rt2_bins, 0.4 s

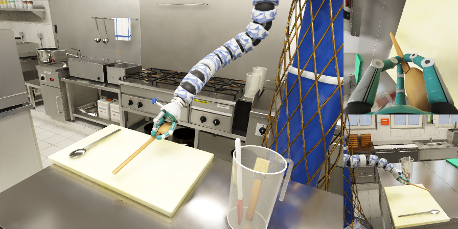R 738 94 154, 68 39 -62, -54 -30 -79, 10, tips 0 -7 145, 14 7 146, -15 7 146. Camera 916 907 585, -27 -89 -38, -96 28 3

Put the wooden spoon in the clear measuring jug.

0 129 128 128 128 128 128 244 128 128 128 128 128 128 128 128 128
